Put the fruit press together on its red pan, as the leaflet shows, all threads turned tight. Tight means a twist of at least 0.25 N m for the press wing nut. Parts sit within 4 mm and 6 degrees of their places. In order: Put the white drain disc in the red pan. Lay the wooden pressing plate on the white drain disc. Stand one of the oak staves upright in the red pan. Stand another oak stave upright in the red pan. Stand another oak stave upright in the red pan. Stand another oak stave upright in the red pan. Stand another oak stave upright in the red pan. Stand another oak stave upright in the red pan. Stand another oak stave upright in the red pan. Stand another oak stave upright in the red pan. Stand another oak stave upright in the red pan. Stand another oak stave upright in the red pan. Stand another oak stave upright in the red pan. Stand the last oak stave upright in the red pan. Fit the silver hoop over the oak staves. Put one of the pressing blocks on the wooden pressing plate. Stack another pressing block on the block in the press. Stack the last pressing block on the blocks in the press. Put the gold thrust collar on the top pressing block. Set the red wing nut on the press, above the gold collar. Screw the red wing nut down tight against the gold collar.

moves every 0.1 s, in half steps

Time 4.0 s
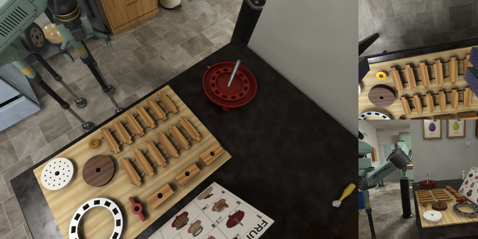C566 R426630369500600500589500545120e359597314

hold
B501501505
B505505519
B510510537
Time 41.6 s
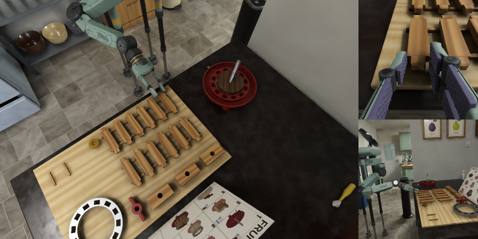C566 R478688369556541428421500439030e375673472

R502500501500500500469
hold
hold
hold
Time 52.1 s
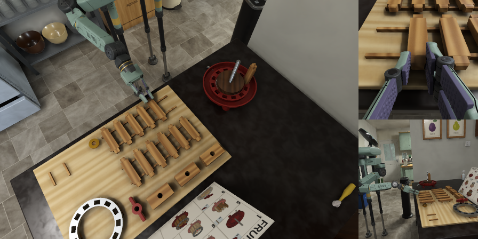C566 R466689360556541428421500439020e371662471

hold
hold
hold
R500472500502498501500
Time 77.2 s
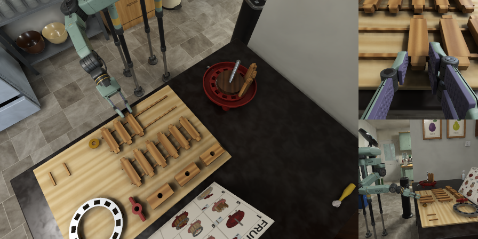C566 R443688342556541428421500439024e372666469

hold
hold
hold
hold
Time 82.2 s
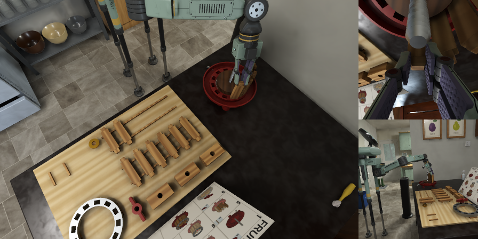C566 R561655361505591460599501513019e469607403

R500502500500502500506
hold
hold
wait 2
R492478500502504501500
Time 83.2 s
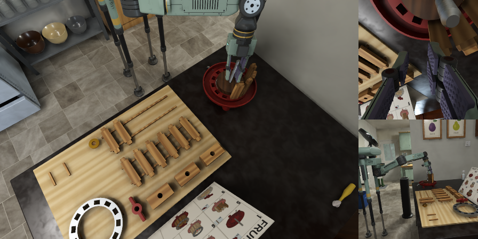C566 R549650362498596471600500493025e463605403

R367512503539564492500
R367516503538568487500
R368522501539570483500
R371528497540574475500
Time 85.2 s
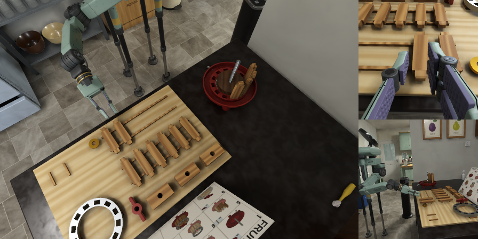C566 R431678336556541428421500438025e375671466

hold
hold
hold
R502514499502500501506
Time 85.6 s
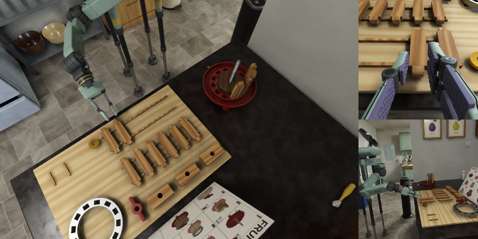C566 R431680335556540428421500439025e376672466

R503526497
R506534493
R506532493
R505526495
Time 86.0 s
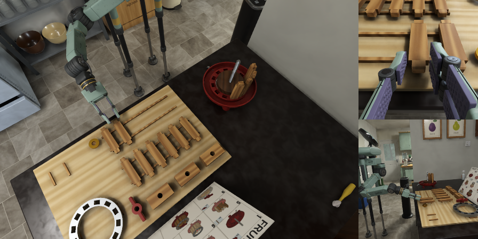C566 R432686334556541428421500439031e377675466

R503518497
R501508498
hold
hold
R500500500500500500469
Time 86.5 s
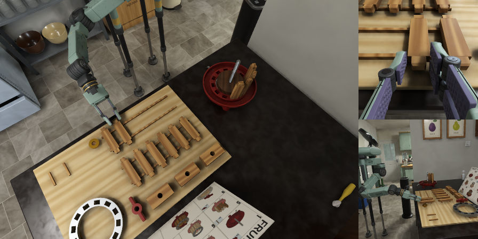C566 R432688334556541428421500439031e378676465

hold
hold
hold
hold
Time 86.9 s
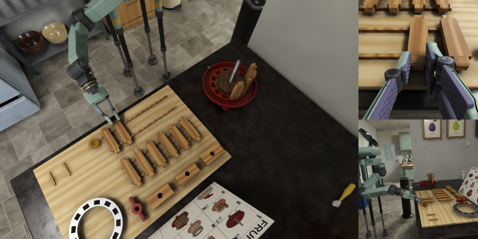C566 R432688334556541428421500439020e378676465

hold
hold
hold
R500474500
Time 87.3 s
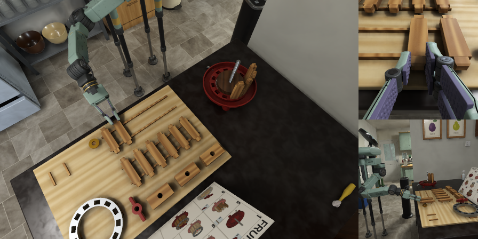C566 R432688334556541428421501439019e378676465

R508448500501494502500
R536426505508474508500
R570424510513450514500
R595424510516434519500
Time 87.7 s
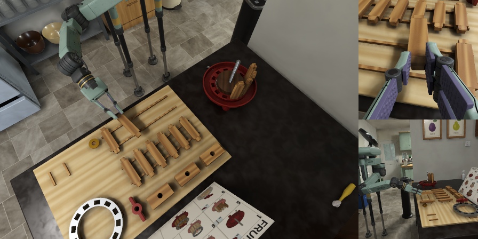C566 R441674335567549445437500423019e376666457

R609428510515426522500
R616432507512426524500
R616436507508430525500
R614442507505434530500
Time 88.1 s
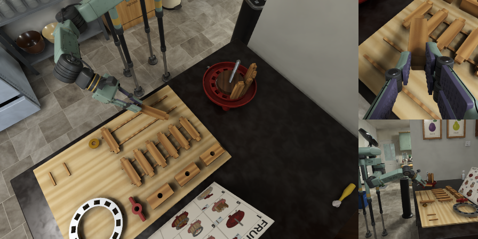C566 R464660337575565487483500402019e387648430

R618446508503436536500
R620454508500440539500
R621460513495444542500
R618466516488446545500
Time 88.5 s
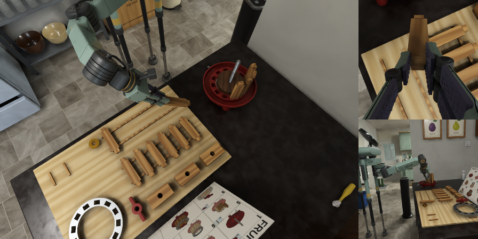C566 R488651339553583514525501403019e412628409

R619468520484448545500
R619472527480450546500
R618478531473450547500
R619482537468450545500
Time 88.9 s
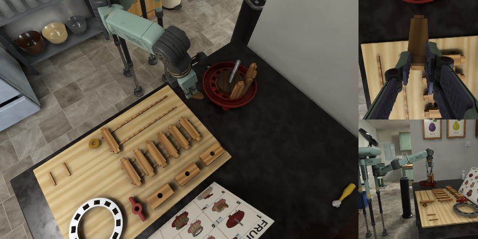C566 R512646344517598513558501419019e441613401

R613486542464452542500
R615488549461450539500
R611492551460452535500
R604498554457454530500
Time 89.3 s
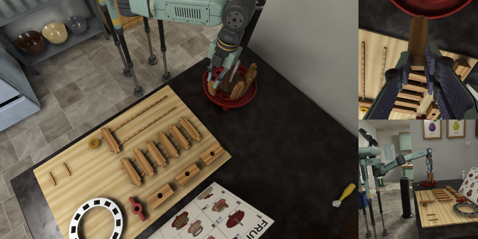C566 R535644354489599487582501443019e462604403

R594502551459458524500
R581506546466464518500
R560508532479476511500
R533508517489488503500
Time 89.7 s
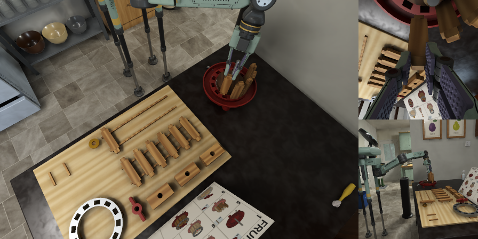C566 R550645362483592463592502462019e473600406

hold
R500500500
R500500500500500500500
hold
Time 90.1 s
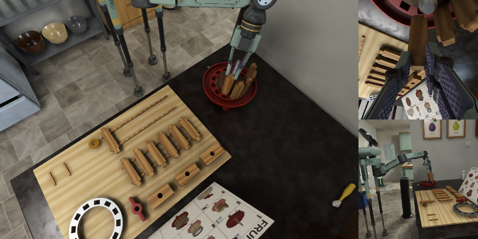C566 R551645362484591463593501462019e473600406

R504508499
R509514498
R511522499
R508522500500498500500
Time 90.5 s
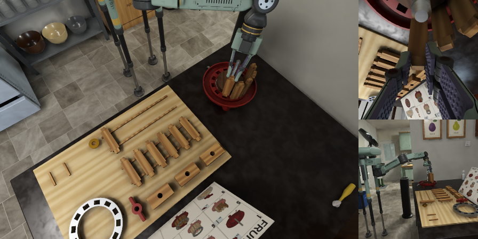C566 R552648362484591463593501462019e475601406

R504520501
R502520501
R500520500
R500518500
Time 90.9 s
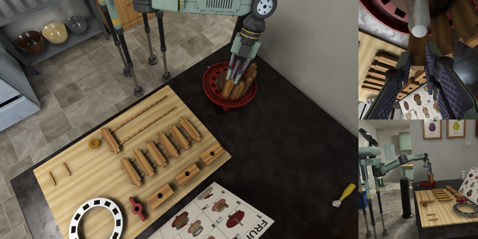C566 R553652362484591462593501463019e475603405

R500518500
R500516500
R500510500
hold
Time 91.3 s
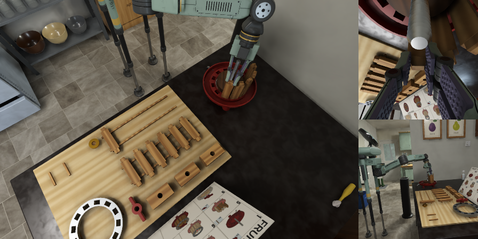C566 R553655362484591462593501463019e474604405

hold
R500502500500500500510
R500502500500500500506
hold
hold
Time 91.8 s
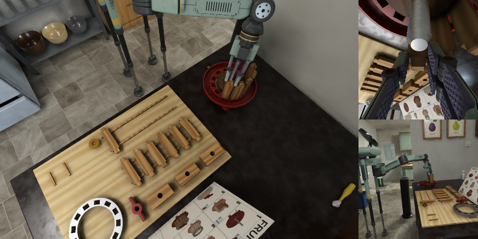C566 R553655362484591462593501463025e474604405

hold
hold
R494476500504504501500
R480456497507510498500
R444450494520530489500
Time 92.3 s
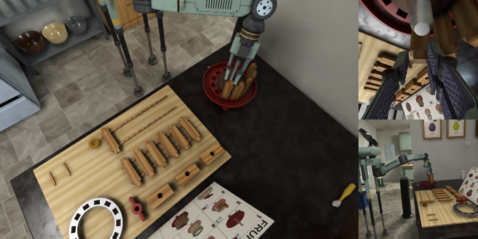C566 R552652362483592464592502461025e474602405

R406462488532552479500
R383472480538562473500
R377482479537564468500
R377494474534564465500
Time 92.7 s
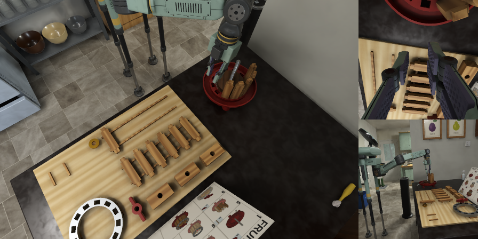C566 R530644359492599492570500428025e456603403

R380506469530562464500
R380516461525560461500
R383522457518558461500
R385526458514556460500
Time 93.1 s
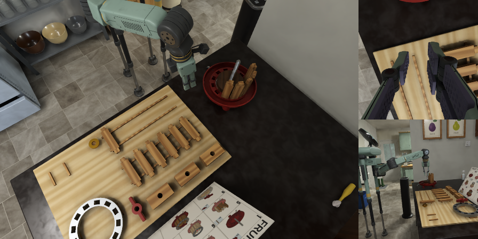C566 R506647352520598507534500406025e428611405

R384528460510554461500
R381530459506552460500
R384528460502550461500
R382530459497552462500
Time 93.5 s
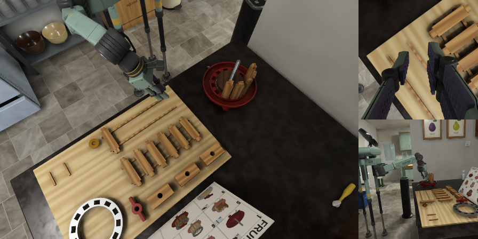C566 R482653343548588499497500400025e403625415

R384528460495550464500
R383530464493548465500e412568583
R381534465489548464500
R382538469486548467500
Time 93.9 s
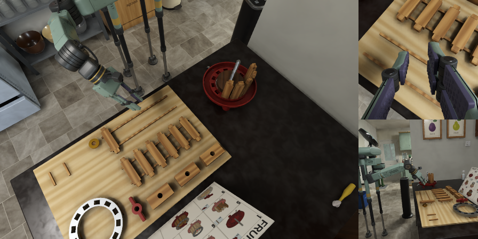C566 R458659336564573475463500407025e385639431

R384538470483546469500
R379542471481546470500
R381544471480546474500
R387548475479546476500
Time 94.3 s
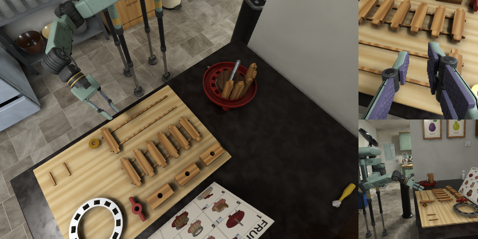C566 R434667330564554445435500424025e377657449

R399552476478540480500
R432558484485528486500
R467558491491514494500
R494536498
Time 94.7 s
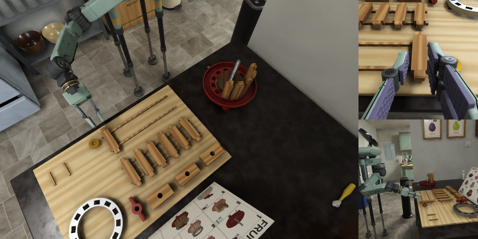C566 R419678327556540428421500439025e377671459

hold
R500500500
hold
R501502498502500501506
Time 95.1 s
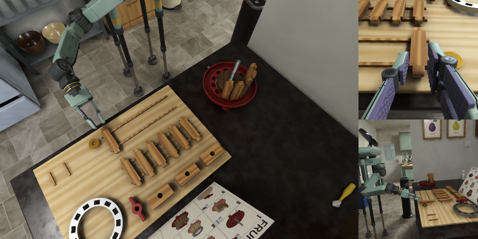C566 R419680327556540428421500439025e378672460

R501514496
R502526494
R506532493
R506532493
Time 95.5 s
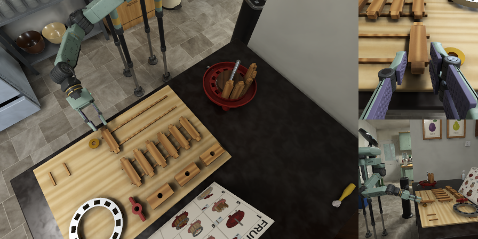C566 R420684326556541428421500439031e379674459

R505526495
R503518497
R501510498
R500504500
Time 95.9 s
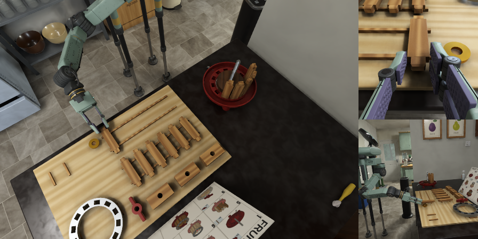C566 R420688325556541428421500439031e380676458

hold
hold
R500500500500500500469
hold
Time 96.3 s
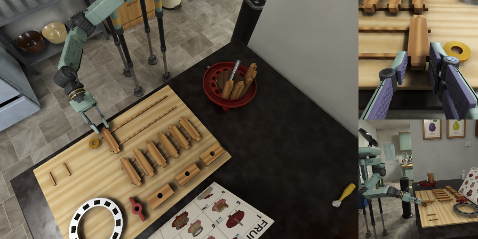C566 R420688325556541428421500439027e380676458

hold
hold
hold
hold
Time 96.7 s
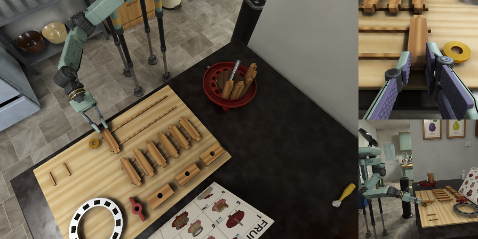C566 R420688325556541428421500439019e380676458

hold
hold
R502472501502502501500
R511444505503504503500
R541428519512514509500
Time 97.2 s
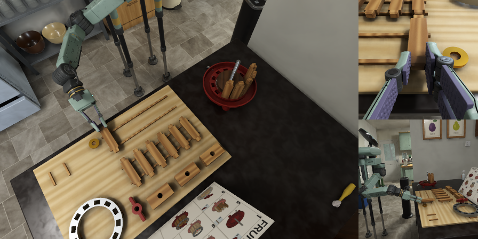C566 R421683325555542428420501440019e378672458

R573434536519524513500e463396501
R596438544527530515500e476394479
R606444546531534516500e497398450
R611444543533536515500e517388420
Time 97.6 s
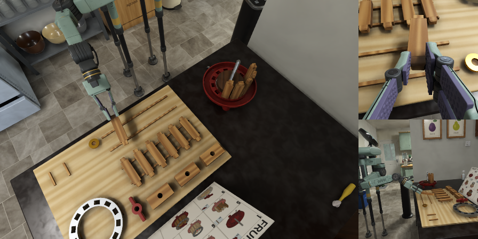C566 R438671333535560428410500457019e373651454

R615444542534538511500
R616442540537538510500
R616446538539540508500
R619446537542542505500
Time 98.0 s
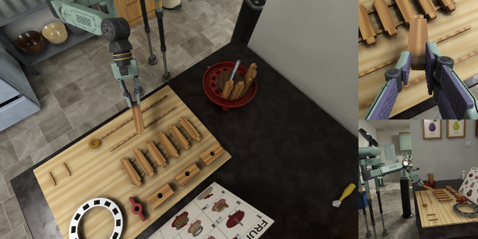C566 R461659341511578439402500482019e384628433

R627448537545544503500
R629452536548544500500
R627458535547544496500
R629462536548548490500
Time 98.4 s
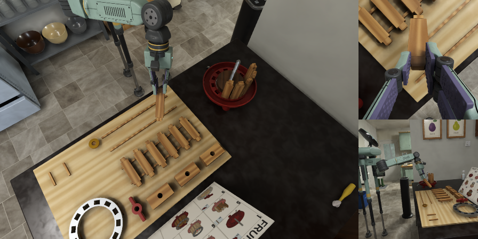C566 R484651348497592462400500510019e412612412

R634470535551550486500
R637478538553554481500
R634486539552556476500
R632492542550558467500
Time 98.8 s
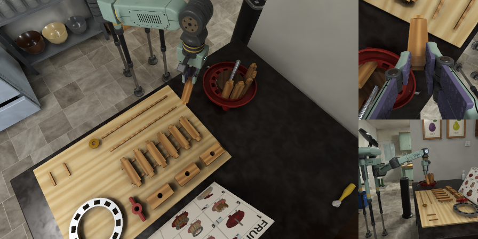C566 R515644356502600503414500550019e441610402

R625496543547558463500
R608504536538550466500
R584508526525536474500
R548508515513520483500
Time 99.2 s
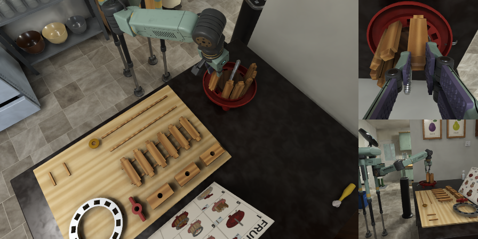C566 R537645364528593525436499577019e451617399

R517504505
hold
hold
R500500500
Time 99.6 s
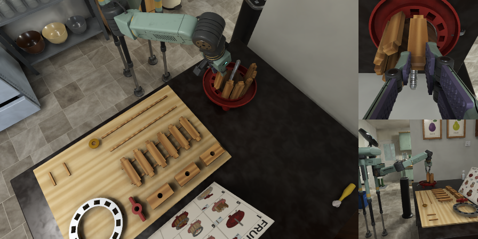C566 R539645364532591525438500579019e450619399

hold
R502502499498502499500
R505510495
R508518492
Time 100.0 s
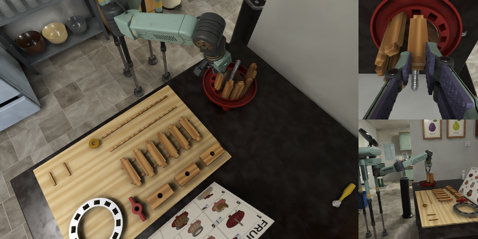C566 R540646364533591524439501579019e450619399

R508522494
R505522495
R502520499
R501520498
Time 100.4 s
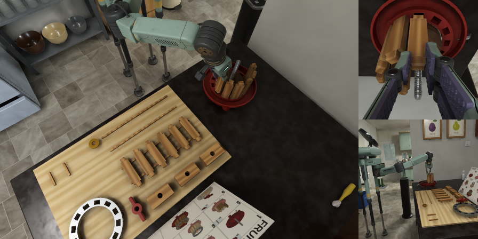C566 R541651363533591524439501579019e451621398

R500520500
R500518500
R500518500
R500514500
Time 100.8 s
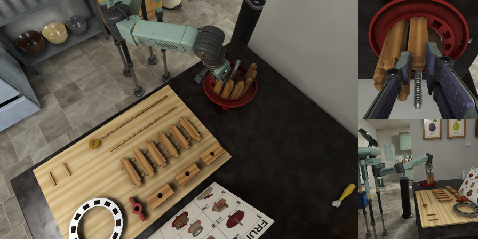C566 R541655363533591524439501579019e450623398

R500508500
hold
hold
R500502500500500500510
R500502500500500500506
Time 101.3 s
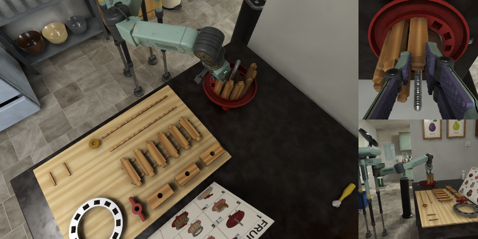C566 R541655363533591524439501579020e450623398

hold
hold
hold
hold
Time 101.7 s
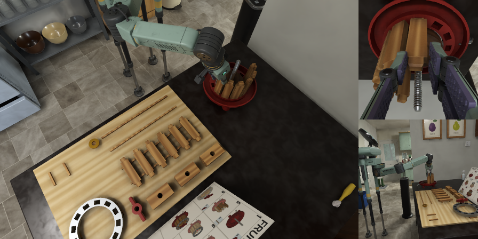C566 R541655363533591524439501579029e449623398

hold
hold
R497482497497494505500
R490468491491486512500
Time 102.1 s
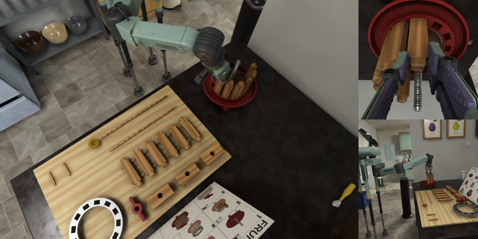C566 R541654363531592524438501578025e450623398

R474478481473464526500
R458506471457444538500
R449526464444432541500
R444532463439430538500
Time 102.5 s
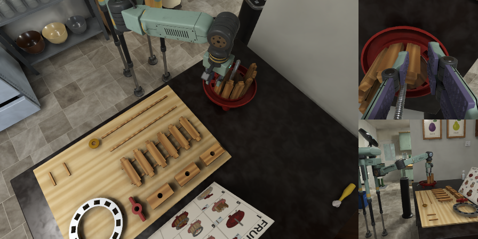C566 R534654357505600504415502553025e455614400

R439534464433430528500e425480510
R437534463430430521500e395492514
R435536464429432511500
R435538464429432502500
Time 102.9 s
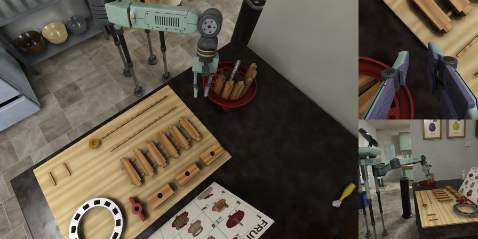C566 R521661350499590456400501505025e435611403

R433540464430430492500
R429544463432428484500
R431548462437430473500
R439550465445438471500
